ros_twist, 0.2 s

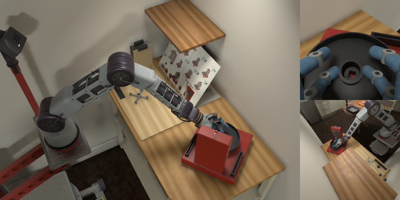R 989 -371 115, 61 -52 -59, -65 -76 0, 58, tips 18 -37 147, 18 37 146, -18 27 150, -18 -25 150. Base. Camera 336 -1010 1421, 26 59 -77, 89 -45 -5

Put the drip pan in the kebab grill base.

twist: {linear: {x: -0.001, y: -0.002, z: -0.021}, angular: {x: 0.00, y: 0.00, z: 0.00}}
gripper: {position: 0.057}
thumb: {thumb_x: 0.000, thumb_y: 0.000, thumb_z: 0.000}
index: {index_x: 0.000, index_y: 0.000, index_z: 0.000}
middle: {middle_x: 0.000, middle_y: 0.000, middle_z: 0.000}
ring: {ring_x: 0.000, ring_y: 0.000, ring_z: 0.000}
cmd_vel: {linear: {x: 0.000, y: 0.000}, angular: {z: 0.00}}
